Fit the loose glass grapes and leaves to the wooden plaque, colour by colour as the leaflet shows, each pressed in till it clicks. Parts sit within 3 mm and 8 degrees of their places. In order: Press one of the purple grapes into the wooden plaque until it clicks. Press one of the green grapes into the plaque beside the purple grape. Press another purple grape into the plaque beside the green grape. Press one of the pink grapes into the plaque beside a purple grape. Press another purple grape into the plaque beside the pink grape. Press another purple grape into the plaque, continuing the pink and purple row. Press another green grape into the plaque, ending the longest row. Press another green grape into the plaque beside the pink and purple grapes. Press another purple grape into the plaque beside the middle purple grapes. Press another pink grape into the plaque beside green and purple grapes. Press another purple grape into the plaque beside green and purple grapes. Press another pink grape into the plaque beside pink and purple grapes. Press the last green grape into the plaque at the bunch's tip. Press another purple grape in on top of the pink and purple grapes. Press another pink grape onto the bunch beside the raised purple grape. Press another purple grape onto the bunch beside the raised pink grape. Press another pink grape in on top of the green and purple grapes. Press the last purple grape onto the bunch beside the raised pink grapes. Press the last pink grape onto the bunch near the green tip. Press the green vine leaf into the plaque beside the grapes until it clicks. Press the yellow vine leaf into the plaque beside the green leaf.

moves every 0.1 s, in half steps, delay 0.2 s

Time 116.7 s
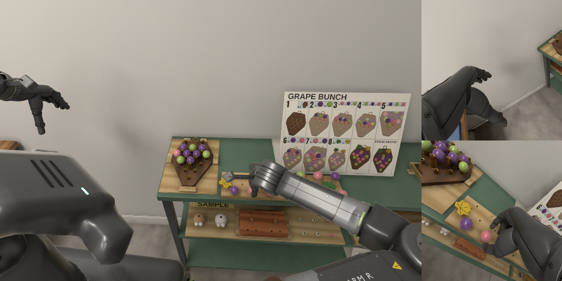C544 R534670366500600500505500600023t515521625i515573625m506544574r490540566l479539560e588607287 L382610389500600500489500401097t515512623i521394624m504394625r487393622l472396602e332573303

Rt500506499i500495499m500500497r500500497l500500497
Rt501506498
Rt501507499i501493499m500500497r500500497
Rm500500497r500500497l500500498
Rm500500497l500500498
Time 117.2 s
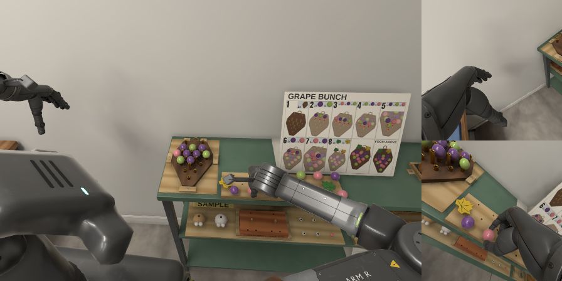C544 R534672366500600500505500600014t515527624i515568625m506544572r490540564l479539557e588607287 L382610389500600500489500401097t515512623i521394624m504394625r487393622l472396602e332573303

Rm500500497r500501498l500500498
R497500500m500500497r500501498l500501498
hold
hold
Rr499501499
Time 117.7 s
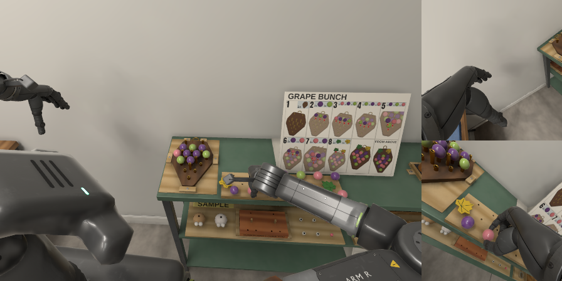C544 R534672366500600500505500600014t515527625i516568626m506544567r491540560l479540555e588607287 L383610389500600500489500401097t515512623i521394624m504394625r487393622l472396602e332573303

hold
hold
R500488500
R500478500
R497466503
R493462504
